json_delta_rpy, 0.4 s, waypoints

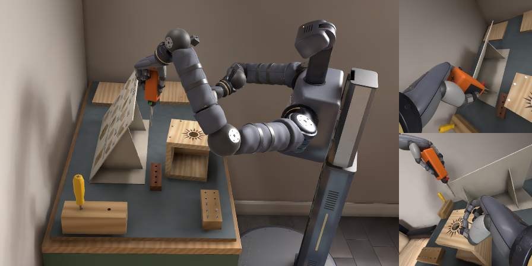R 415 175 221, -10 91 -41, 98 16 10, 0, tips 18 38 106, 21 52 107, 7 45 62, -10 43 56, -22 42 51. L 546 330 368, 3 4 -100, -92 39 -1, 33, tips 31 -21 124, 22 -72 126, 6 -66 124, -10 -43 56, -22 -42 51. Base. Camera 63 1581 1093, 20 -81 -55, -95 -29 8

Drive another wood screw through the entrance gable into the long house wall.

{"right": {"position": {"x": -3.8, "y": -1.2, "z": 0.0}, "rotation": {"roll": 16.9, "pitch": 7.2, "yaw": -5.5}, "thumb": {"thumb_x": 0.6, "thumb_y": 2.7, "thumb_z": -1.1}, "index": {"index_x": -1.0, "index_y": -2.8, "index_z": -2.0}, "middle": {"middle_x": 0.0, "middle_y": -0.5, "middle_z": 0.7}, "ring": {"ring_x": -1.0, "ring_y": -0.1, "ring_z": 0.0}, "little": {"little_x": 0.7, "little_y": -0.9, "little_z": 0.8}}, "left": {"position": {"x": 0.5, "y": -0.6, "z": 1.5}, "rotation": {"roll": 0.0, "pitch": 0.2, "yaw": 0.0}, "grip": 0.19, "thumb": {"thumb_x": -4.2, "thumb_y": -33.1, "thumb_z": -11.0}, "index": {"index_x": -1.7, "index_y": 19.2, "index_z": -5.3}, "middle": {"middle_x": -0.5, "middle_y": 13.7, "middle_z": -6.4}, "ring": {"ring_x": -0.1, "ring_y": -0.1, "ring_z": 0.0}, "little": {"little_x": 0.7, "little_y": 0.8, "little_z": 0.6}}}
